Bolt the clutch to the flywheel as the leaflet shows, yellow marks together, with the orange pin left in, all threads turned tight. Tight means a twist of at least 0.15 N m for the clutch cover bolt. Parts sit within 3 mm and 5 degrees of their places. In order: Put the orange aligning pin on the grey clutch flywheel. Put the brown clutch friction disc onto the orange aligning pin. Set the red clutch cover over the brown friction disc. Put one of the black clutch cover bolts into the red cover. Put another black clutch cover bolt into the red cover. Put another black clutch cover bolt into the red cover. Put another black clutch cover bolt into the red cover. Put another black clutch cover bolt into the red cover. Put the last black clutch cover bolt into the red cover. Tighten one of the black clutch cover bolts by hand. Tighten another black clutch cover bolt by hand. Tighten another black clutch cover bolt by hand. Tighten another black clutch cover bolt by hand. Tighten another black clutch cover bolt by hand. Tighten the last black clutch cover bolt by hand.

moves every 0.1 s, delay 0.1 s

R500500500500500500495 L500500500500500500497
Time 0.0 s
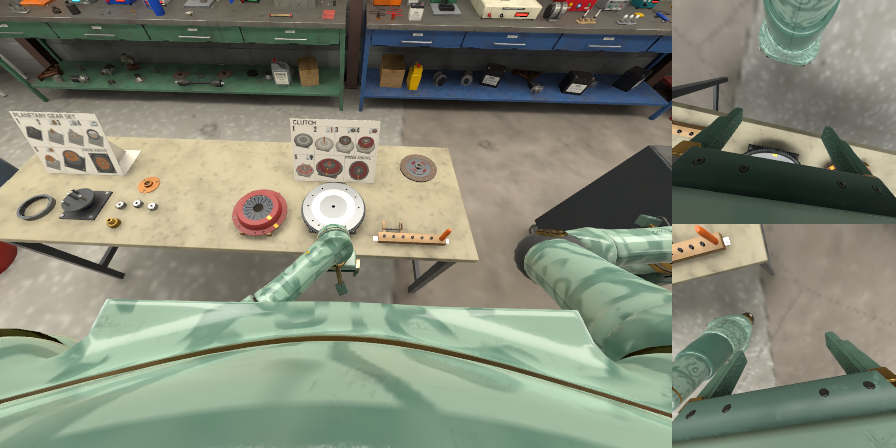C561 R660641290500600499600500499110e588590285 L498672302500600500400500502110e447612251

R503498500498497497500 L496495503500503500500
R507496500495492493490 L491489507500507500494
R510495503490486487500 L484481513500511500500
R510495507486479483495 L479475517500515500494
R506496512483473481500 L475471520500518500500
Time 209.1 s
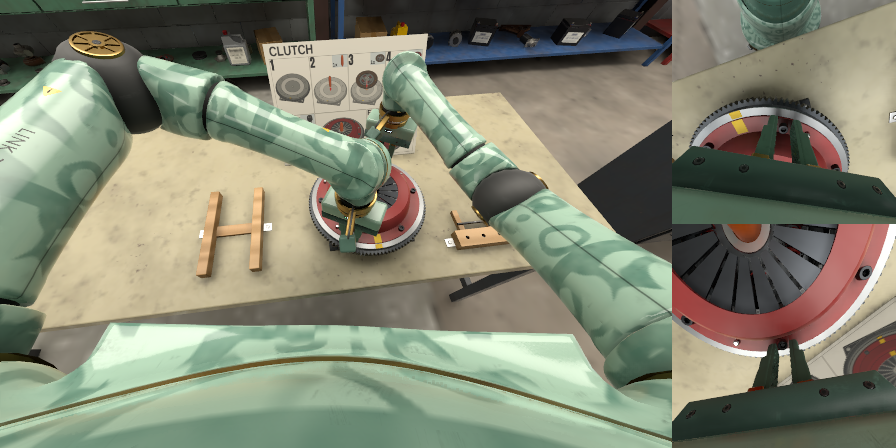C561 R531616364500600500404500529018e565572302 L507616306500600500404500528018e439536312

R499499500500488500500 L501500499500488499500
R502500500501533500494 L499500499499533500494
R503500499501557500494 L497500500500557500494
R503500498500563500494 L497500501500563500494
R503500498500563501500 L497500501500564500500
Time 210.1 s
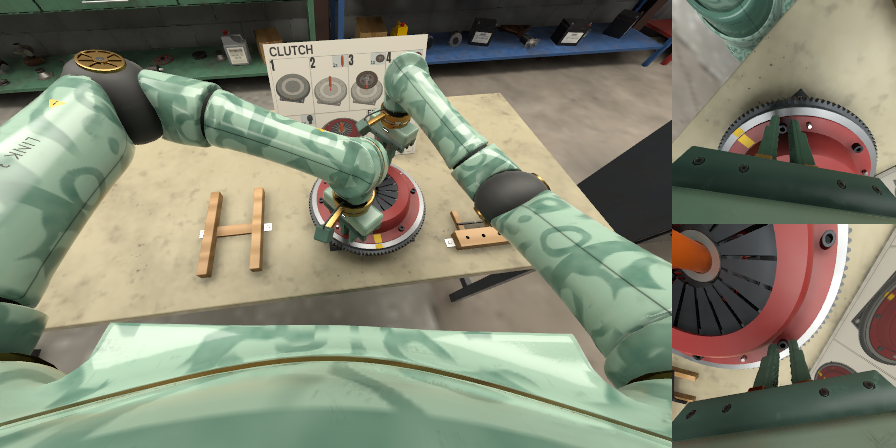C561 R531616364500600500426500567015e566572301 L506616306500600500426500567018e437539312

R498500500500462500500 L502499499500462500500
L500500499500485500500
hold
hold
hold
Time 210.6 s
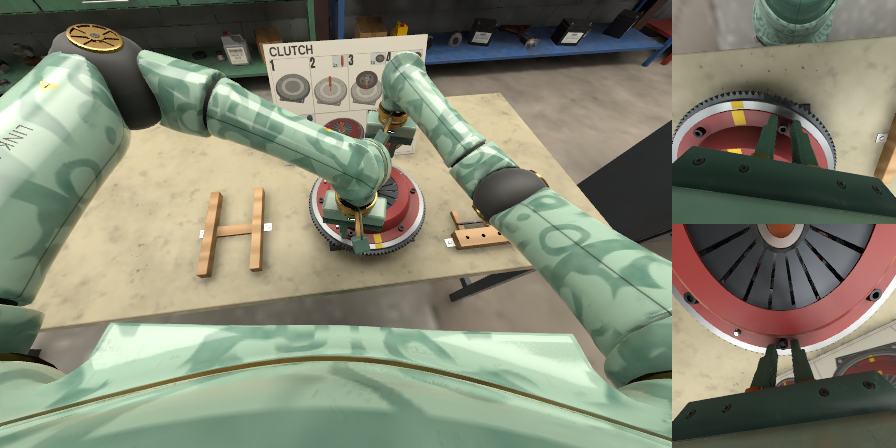C561 R530616364500600500402500518020e565572302 L507616306500600500402500517019e439535313

hold
R498499500500475500500 L502499499500475500500e503497500
R497499500500458500490 L503499499500458500491
R499499500500489500500 L501499500500489500500
R502500499500533501488 L498499500500533500485
R503500499500557501500 L497499500500558500500
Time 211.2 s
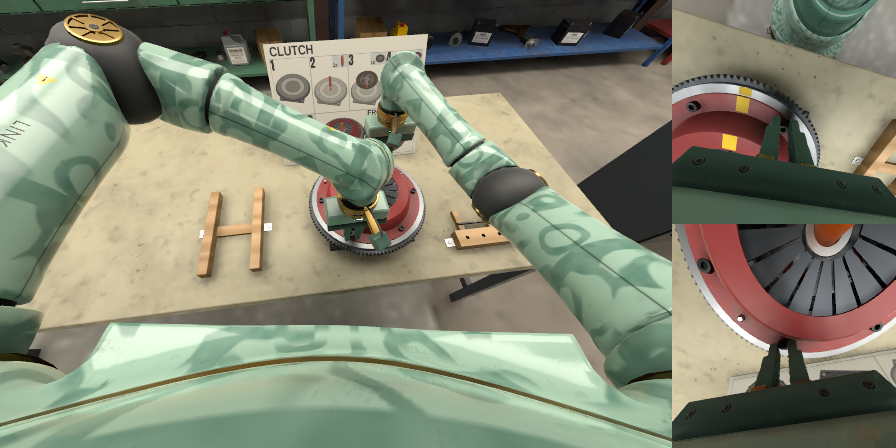C561 R530616364500600500401500489013e565571302 L507616306500600500401500488012e441533313

R503500498500562500500e500505498 L497499501500563500500
R503500497500562500500 L497499502500563500500
R502499497500554500510 L498499502500554500510
R500499499500512500503 L500499500500512500503
R499499501500467500506 L502499498500467500506
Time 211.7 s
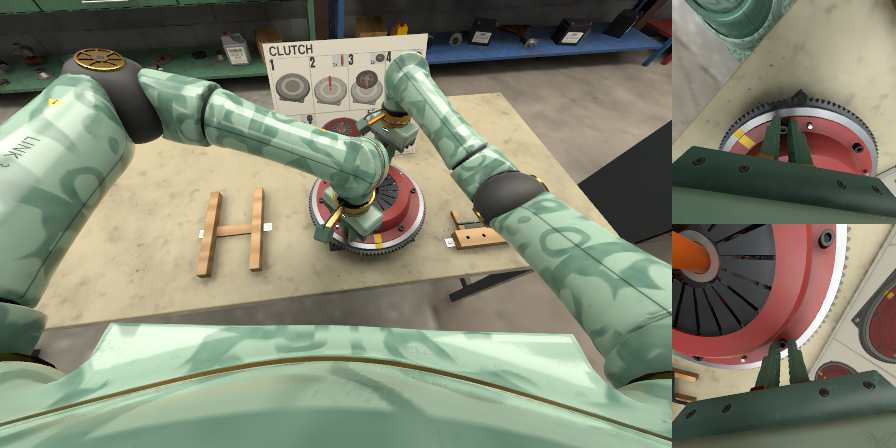C561 R531616363500600500440500580014e566573301 L506615306500600500440500580013e436540312

R498500502500443500500 L503500498500443500500e507489500
R497500501500438499500 L503500498500438500500
R496499500500437499500 L503500498500438500500
R496499499500446500490 L503499499500446500491
R500499500501488501500 L501499500500488500500
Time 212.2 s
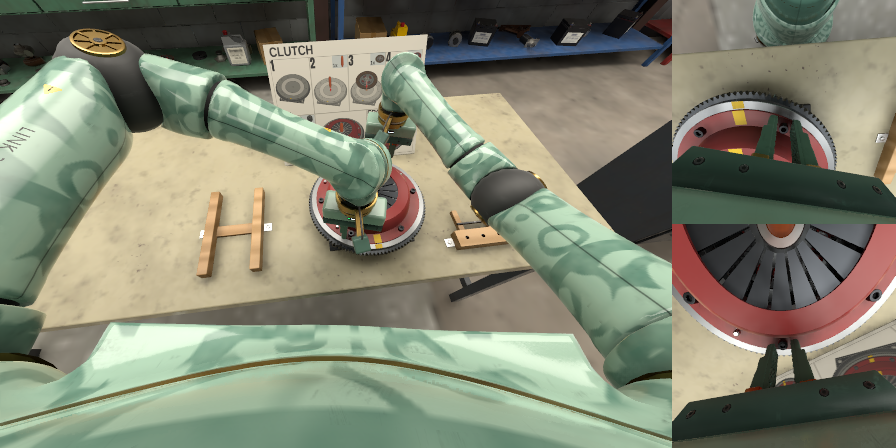C561 R530616364500600499400500496018e564572302 L508616306500600500400500496019e441533313

R502500500501533501494 L498500500500533500482
R503500499500557500494 L497500500500557499500
R503500498499562500494 L497500501500563500500
R503500498500562500500 L497500502500564500500e491519500
R502500497500553500510 L498500502500554500510
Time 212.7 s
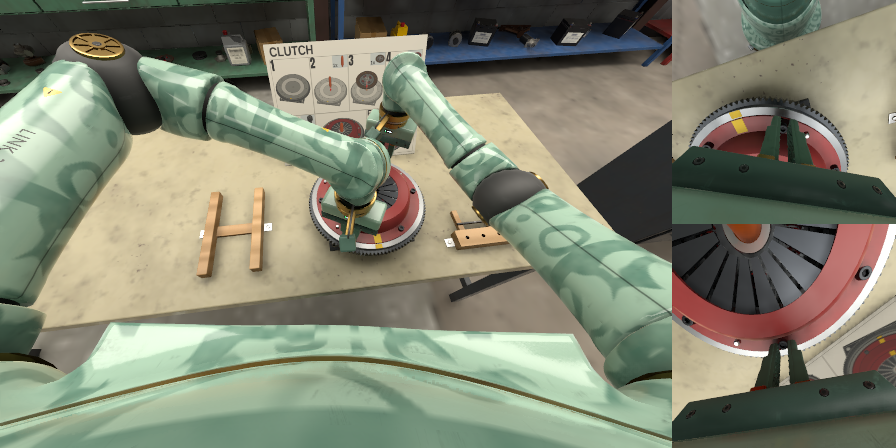C561 R531616364500600500413500550012e565572301 L507616306500600500413500549011e438537312

R501500499500513500503 L500500500500513500504
R499499501500467500497 L501500499500467500509
R498499502500443500500 L503500497500443500500
R497499501500438500500 L503499498500439500500
R496499500500437500500 L503499499500438500500e507487500
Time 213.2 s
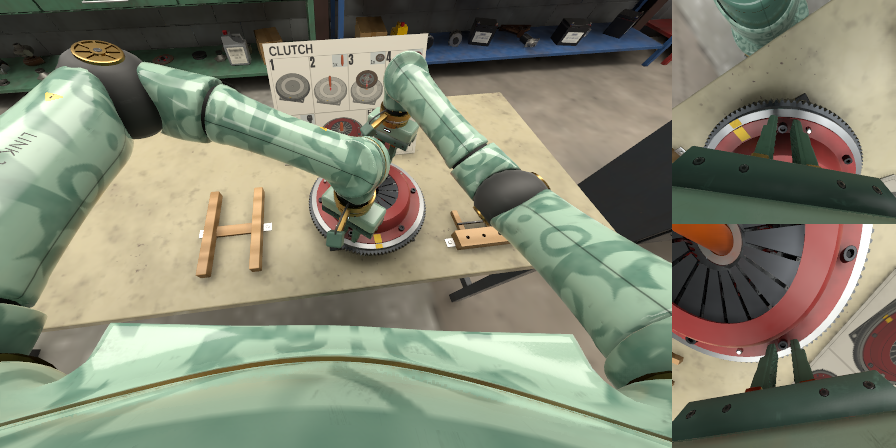C561 R531616364500600500408500539020e565572302 L507615306500600500408500539020e439535312

R496499500501446500491 L503499499500446500490
R499500500501488500500 L501499499500488500500
R502500499500533500487 L499500499500533500488
R503500499500557500500 L498500500500557499500
R503500498500562500500 L497500501500563499500
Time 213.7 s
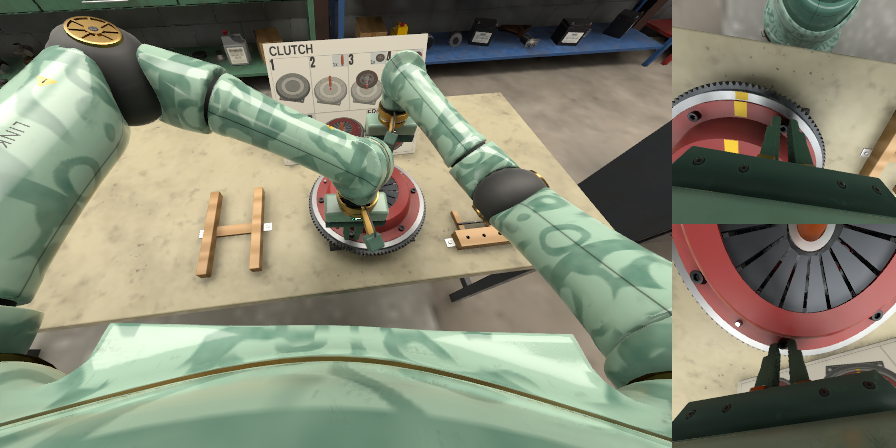C561 R530616364500600500400500506012e565572302 L507615306499600500400499506011e440534312

R503500497500562501500e500504497 L497500501500564500500
R502500497500554501510 L498500502500555500504
R500500499500512500503 L499500500500513500500
R499500501500467499500 L501501498500467500505e503495501
R498499502500443499504 L503499498500443500500
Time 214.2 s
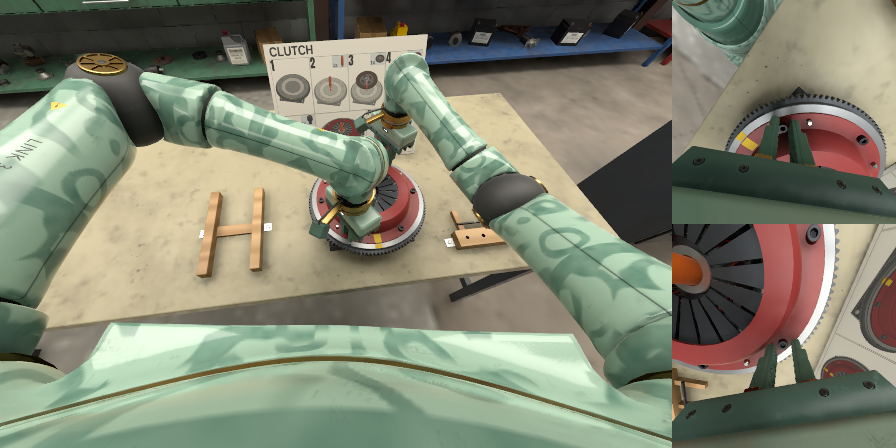C561 R531616363500600500439500579015e566573301 L506616307500600499439501579015e436541312

R497499501500438500503 L504499498500438500500
R496498500500437500500 L504499498500438500500
R497499499500446500492 L503499499500447500490
R499500500500488500500 L500499500500487500500
R502500500500534500494 L499499500500533499488e493512500
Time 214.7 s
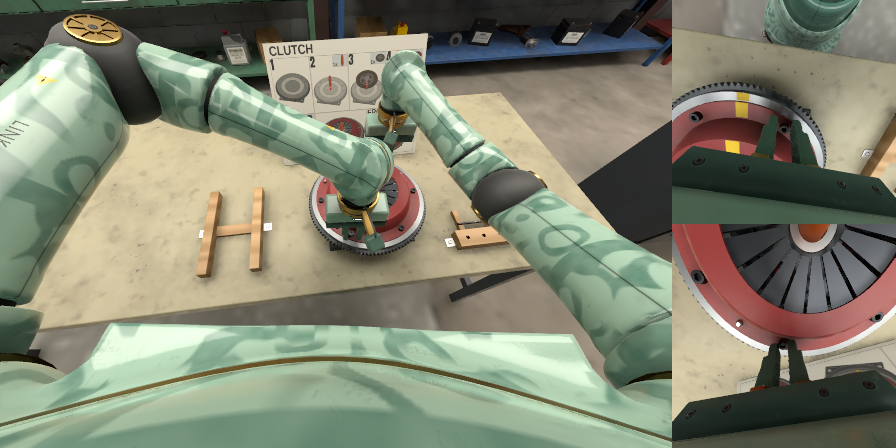C561 R530616364500600500401500487012e565572302 L507615306499600500401499488012e441532312

R503500499500557500494 L497500500500558500500
R503500498500562500494 L497500501500563500500
R503500498500562501500 L497500502500562500500
R502500497500553500510 L498500502500553500510
R501500499500513500503 L500500500500513500504
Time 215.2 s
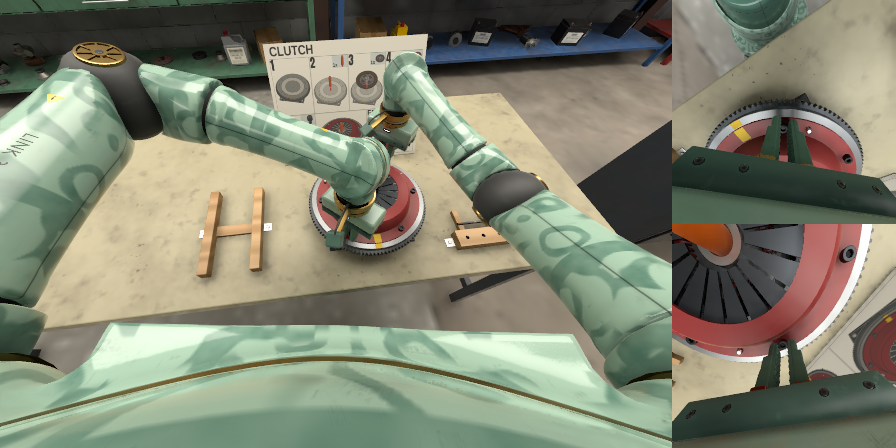C561 R531616364500600500426500567012e566572301 L506615306500600500426500567011e437539312

R499499501500467500500 L501500498500467500504e503495500
R498499502500443500505 L503499498500443500500
R496499501500438500503 L504499498500438500500
R496500500501438500500 L503500499500438500500
R497499500501446500492 L503499499500445500491
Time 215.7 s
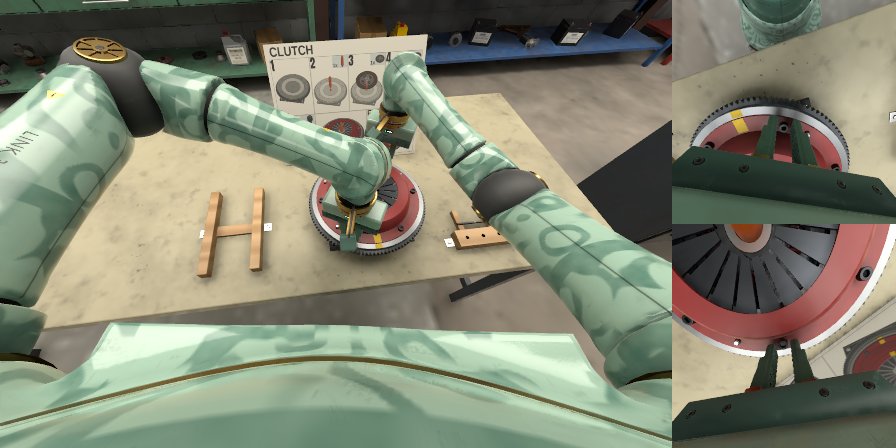C561 R531617364500600499404500529018e565572302 L507616306500600500404500529019e439537313

R500499499500487500500 L501499499500487500500
R502499499500533500494 L498499499500533500481
R503499499500557500494 L497500500500558499500
R503499498500562500494e500505498 L497500501500563499500e488520500
R503499497500562500500 L497500502500563500500
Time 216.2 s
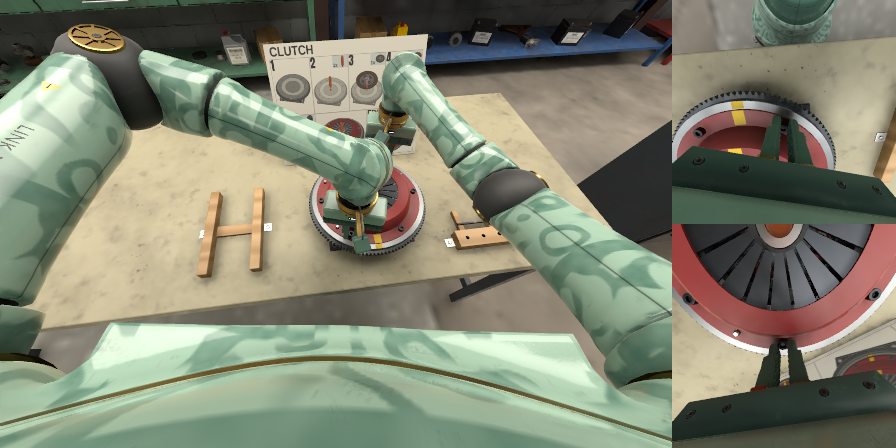C561 R531617364500600500404500529012e565572302 L507616306499600500404500528011e439536312

R502499497500554500510 L498500502500554500510
R500499499500512500503 L500500500500512500504
R499499501500467500503 L501500498500467500504
R498500502500443500500 L502499498500443500500
R497500501500438500500 L503499498500438500500e509487500
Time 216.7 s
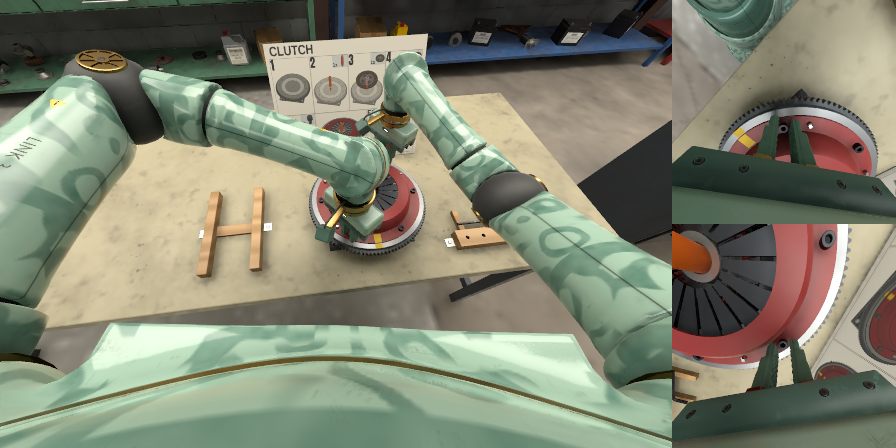C561 R531616364500600500426500567019e565573301 L506616306500600500426500567019e437539312

R496499500500438500500 L504499498500438500500
R496499499500446500491 L503499499500446500491
R499499499500487500500 L501500500500487500500
R502500500500533500487 L499500500500533500489
R503500499500557501500 L498500500500558499500
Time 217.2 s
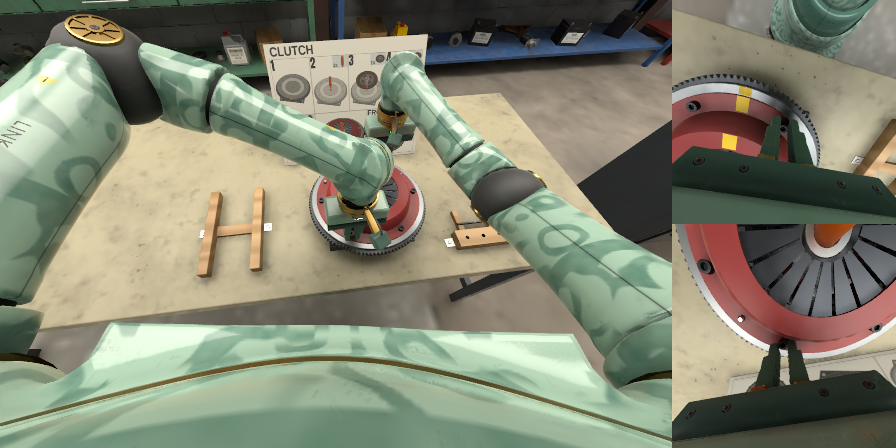C561 R530616364500600500400500496011e565572302 L507616306499600500400499496011e440535313

R503500499500562501500 L497500501500563499500
R503500498500563500500 L497500502500563500500e491518500
R502500497500554500510 L498500502500554500510
R501500499500512500504 L500499501500513500504
R499500501500467499500 L502500498500467500504
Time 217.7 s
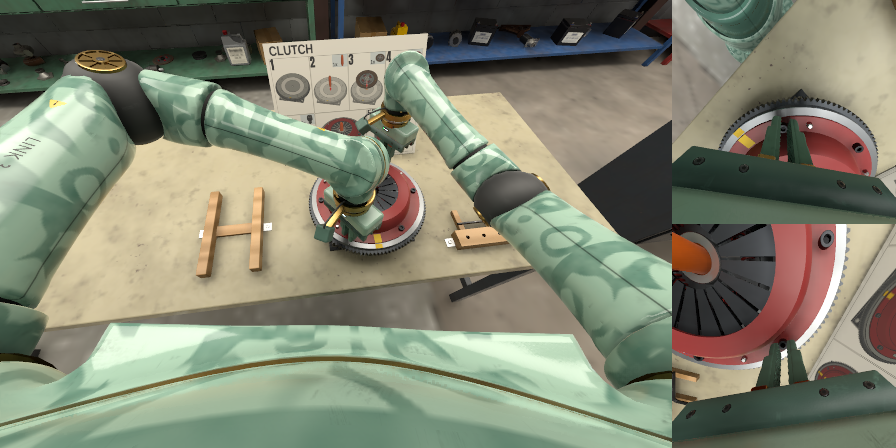C561 R531616363500600500440500580019e566573301 L506615306500600499440500580015e436541312

R498499502500443499500 L503499497500443500500
R497499501501442500505 L502499498500443500500e507487500
R498499500501463500500 L501499499500463500500
R499500499500486500500 L501500499500486500500
hold
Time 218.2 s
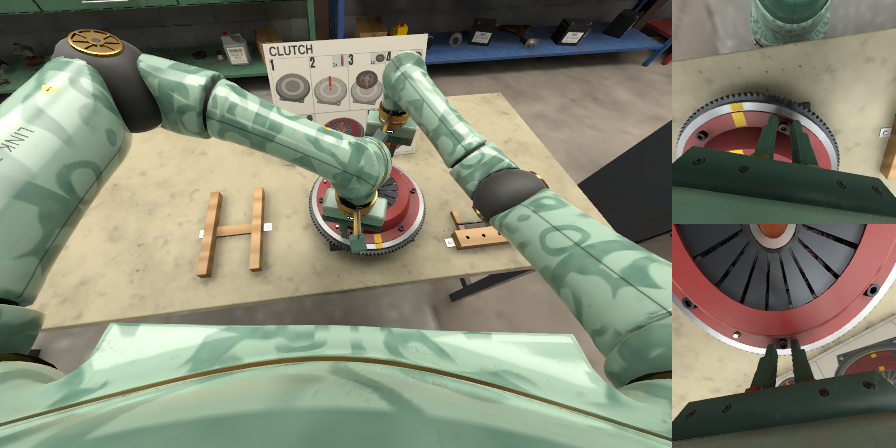C561 R530616364500600500402500518020e565572302 L507615306500600500402500518019e439536313

L500500499500500500500
R500499500
hold
L500499500
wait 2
R499500499500475500500 L501500499500475500500
R498500500500458500490 L502500499500459500491
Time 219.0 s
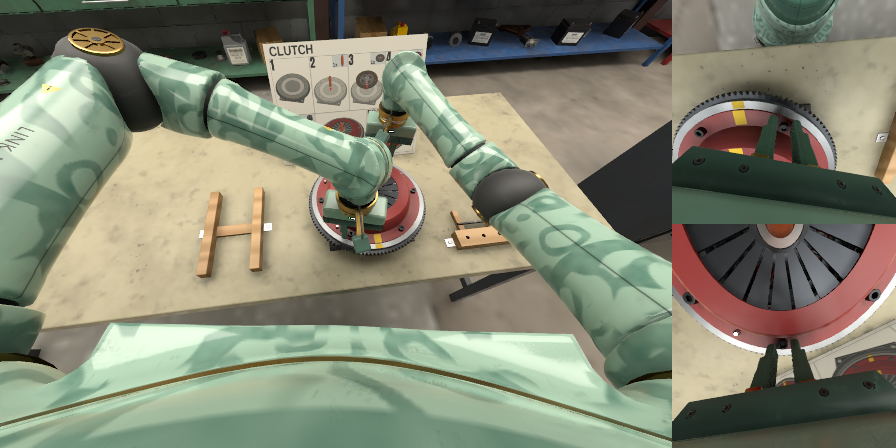C561 R530616364500600500402500518020e565572302 L507615306500600500402500517019e439536312

R499499500500489500500 L500499499501489500500
R502499500501534500488 L498499499500533500487
R503499499501557500500 L497500500500557500500
R503499499500562500500 L497500501500562500500e490519500
R503499498500563501500 L497500501500563500500
